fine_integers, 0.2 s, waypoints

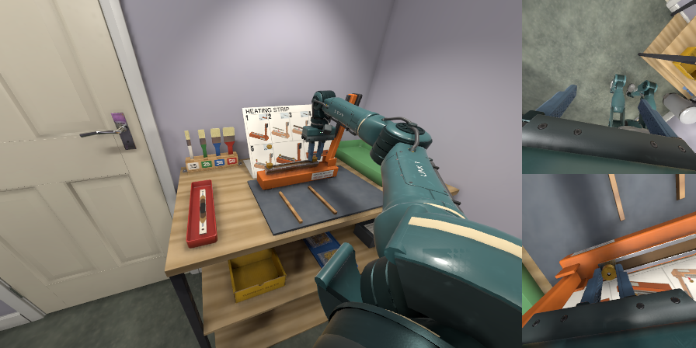R 425 -646 102, 0 0 -100, 49 87 0, 24. L 309 279 219, 0 0 -100, 0 -100 0, 110. Base. Head -42 29. Camera 96 -61 383, 65 -58 -49, -67 -74 0
42540,-64565,10216,-8025,-30372,1,2434,30906,27873,21945,31409,-9,-6,11000,0,0,0,-7360,5138

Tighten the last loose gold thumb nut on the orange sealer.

42548,-64573,10189,-9918,-29808,2,0,30911,27862,21957,31411,-6,-9,11000,6,-20,4,-7353,5136
